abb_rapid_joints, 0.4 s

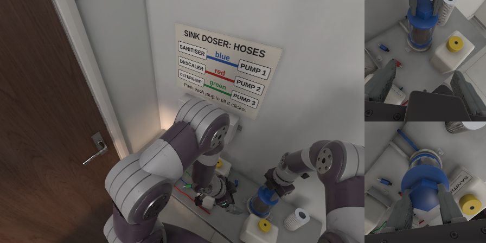R joints -9 41 22 88 1 29 -130, 478 -123 193, -1 1 -100, -67 -74 0, 41. L joints -18 16 45 120 -36 -41 -2, 364 2 236, 37 -53 -76, -82 -57 -1, 94. Torso joints 837. Base. Camera 15 41 936, 62 35 -70, 49 -87 0
T_ROB_R: MoveAbsJ [-8.6,41.5,22.0,88.1,1.1,28.6,-129.9], vmax, fine, tool0;
T_ROB_R: g_MoveTo 40.6;
T_ROB_L: MoveAbsJ [-17.8,16.4,44.9,119.9,-36.2,-41.2,-1.8], vmax, fine, tool0;
T_ROB_L: g_MoveTo 94.0;
Set_torso [837.0];
Set_base [0.0,0.0,0.0];

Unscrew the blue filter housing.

T_ROB_R: MoveAbsJ [-8.4,40.3,22.7,88.8,0.6,27.5,-167.4], vmax, fine, tool0;
T_ROB_R: g_MoveTo 30.8;
T_ROB_L: MoveAbsJ [-17.9,16.3,45.0,119.9,-36.0,-41.3,-1.9], vmax, fine, tool0;
Set_base [0.1,0.1,0.0];
